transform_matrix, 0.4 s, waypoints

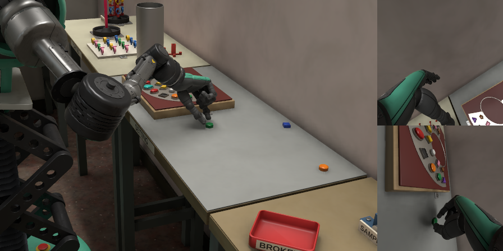R 490 -206 26, 36 -40 -84, 77 64 2, 5, tips 15 32 124, 16 62 126, 6 43 74, -10 40 65, -21 39 59. L 587 119 370, 0 0 -100, -100 0 0, 96, tips 15 12 123, 21 -106 124, 4 -106 125, -12 -107 122, -28 -104 102. Base. Camera -35 -1288 563, 37 83 -42, 92 -39 3
right matrix: -0.529 0.768 0.362 0.490 0.653 0.641 -0.404 -0.206 -0.542 0.022 -0.840 0.026; gripper: 0.005; thumb: 0.015 0.032 0.124; index: 0.016 0.062 0.126; middle: 0.006 0.043 0.074; ring: -0.010 0.040 0.065; little: -0.021 0.039 0.059
left matrix: 0.000 -1.000 -0.001 0.587 -1.000 0.000 0.000 0.119 0.000 0.001 -1.000 0.370; gripper: 0.096; thumb: 0.015 0.012 0.123; index: 0.021 -0.106 0.124; middle: 0.004 -0.106 0.125; ring: -0.012 -0.107 0.122; little: -0.028 -0.104 0.102
base: 0.000 0.000 0.000

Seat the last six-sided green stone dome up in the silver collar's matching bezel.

right matrix: -0.535 0.769 0.350 0.491 0.660 0.639 -0.394 -0.206 -0.527 0.021 -0.850 0.026; gripper: 0.010; thumb: 0.015 0.027 0.124; index: 0.015 0.067 0.125; middle: 0.006 0.043 0.075; ring: -0.010 0.040 0.066
left matrix: 0.000 -1.000 0.000 0.587 -1.000 0.000 0.000 0.119 0.000 0.000 -1.000 0.371
